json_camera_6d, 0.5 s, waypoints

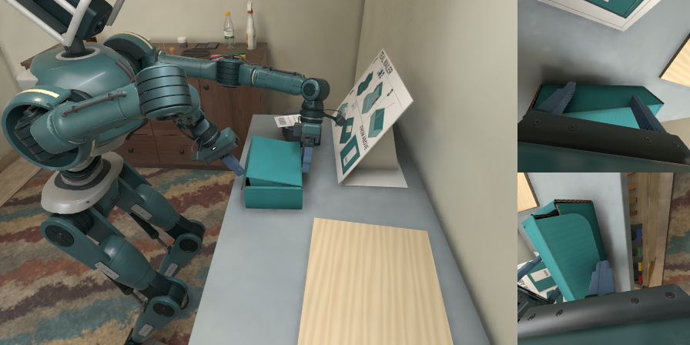R -56 -5 1009, 58 68 44, -81 44 39, 0. L 134 -25 1017, -10 96 28, -9 27 -96, 97. Base. Camera 632, -4 -81 -58
{"right": {"position": [-0.056, -0.005, 1.009], "rotation": [-0.077, 0.584, -0.808, -0.808, 0.439, 0.394], "gripper": 0.000}, "left": {"position": [0.134, -0.025, 1.017], "rotation": [0.991, 0.119, -0.058, -0.088, 0.270, -0.959], "gripper": 0.097}, "base": [0.000, 0.000, 0.000]}

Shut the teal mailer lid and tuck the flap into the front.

{"right": {"position": [-0.052, -0.012, 1.004], "rotation": [-0.078, 0.584, -0.808, -0.806, 0.440, 0.396], "gripper": 0.000}, "left": {"position": [0.133, -0.025, 1.017], "rotation": [0.991, 0.121, -0.057, -0.088, 0.270, -0.959], "gripper": 0.097}, "base": [0.000, 0.000, 0.001]}
